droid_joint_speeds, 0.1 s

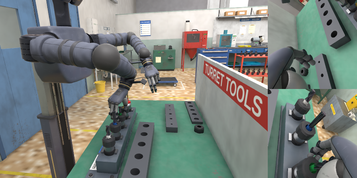R joints 85 11 -112 104 96 -102 -153, 357 -83 120, 0 0 -100, -38 -93 0, 46, tips 15 14 124, 24 74 126, 6 76 126, -10 40 66, -22 39 60. L joints 99 60 -115 121 75 -35 -8, 476 166 196, 23 8 -97, -33 94 0, 69, tips 15 -4 125, 24 -87 125, 6 -88 126, -10 -40 66, -21 -39 59. Torso joints 812. Base. Camera 646 -811 494, -27 92 -29, 96 27 -4

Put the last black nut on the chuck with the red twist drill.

[-0.03, 0.04, 0.04, -0.06, 0.09, 0.02, 0.16, 0.69, 0.004, 0.078, -0.010, 0.000, 0.000, 0.000, 0.000, -0.044, -0.006, 0.000, 0.000, -0.015, 0.000, 0.000, 0.000, -0.49, -0.59, 0.24, -0.55, -1.10, -0.07, 0.89, 0.29, 0.000, 0.000, 0.000, 0.000, 0.016, 0.000, 0.000, 0.016, -0.010, 0.000, 0.000, 0.000, 0.000, 0.000, 0.000, 0.000, 0.000, 0.000, 0.00]
